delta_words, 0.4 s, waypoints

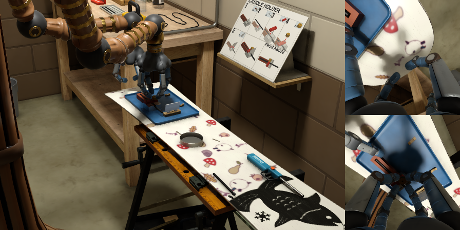R -68 802 1819, 0 100 0, 54 0 -84, 30, tips 0 -25 179, 25 0 179, 0 25 179, -26 0 179. L -188 840 2034, -7 99 12, -86 0 -50, 26, tips 0 23 163, 146 0 158, 0 -23 163, -142 0 161. Base. Camera 1654, 0 44 90, 100 0 0

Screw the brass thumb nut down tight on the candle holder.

R right 1 up 1 near 1 ccw 47 close 1t500500500i500500500m500500499r500500500 L right 0t500500500i500500500m500499500r495500496 B500500500
